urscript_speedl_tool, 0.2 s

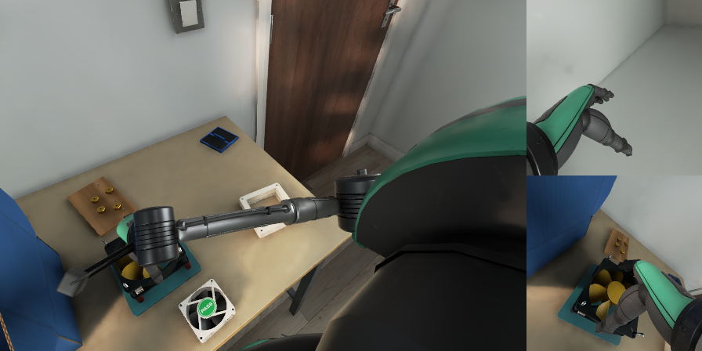R -220 498 223, -6 100 -5, -67 -1 74, 96, tips 15 -15 121, 22 114 120, 5 113 122, -12 113 118, -27 105 102. L -579 -174 -56, -56 -14 81, 77 27 58, 96, tips 15 12 123, 21 -106 124, 4 -106 125, -13 -107 122, -28 -104 102. Base. Head -39 46. Camera 568, 3 75 66, 100 -4 0

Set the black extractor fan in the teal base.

speedl(in_tool([-0.003, 0.002, 0.015, 0.00, 0.00, 0.00]), a=5) # right
rq_move(0) # right
set_thumb([0.000, 0.000, 0.000]) # right
set_index([0.000, 0.000, 0.000]) # right
set_middle([0.000, 0.000, 0.000]) # right
set_ring([0.000, 0.000, 0.000]) # right
set_little([0.000, 0.000, 0.000]) # right
speedl(in_tool([0.000, 0.000, 0.000, 0.00, 0.00, 0.00]), a=5) # left
rq_move(0) # left
set_thumb([0.000, 0.000, 0.000]) # left
set_index([0.000, 0.000, 0.000]) # left
set_middle([0.000, 0.000, 0.000]) # left
set_ring([0.000, 0.000, 0.000]) # left
set_little([0.000, 0.000, 0.000]) # left
set_base([0.000, 0.000, 0.00])
set_head([0.00, 0.00])
